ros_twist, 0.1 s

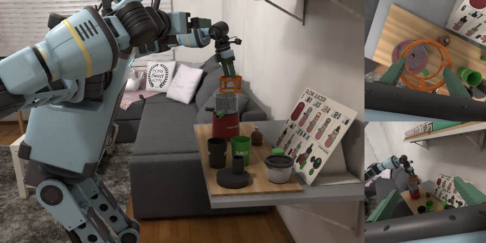R 330 -274 1316, 54 84 -7, 84 -54 8, 110. L 551 384 1062, 25 5 -97, 20 -98 1, 76. Base. Camera 286 -1223 1356, 2 95 -30, 100 -4 -4

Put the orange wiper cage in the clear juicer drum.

right_twist: {linear: {x: 0.000, y: 0.000, z: 0.000}, angular: {x: 0.00, y: 0.00, z: 0.00}}
right_gripper: {position: 0.110}
left_twist: {linear: {x: -0.039, y: 0.100, z: -0.047}, angular: {x: -0.01, y: 0.00, z: -0.15}}
left_gripper: {position: 0.083}
cmd_vel: {linear: {x: 0.000, y: 0.000}, angular: {z: 0.00}}
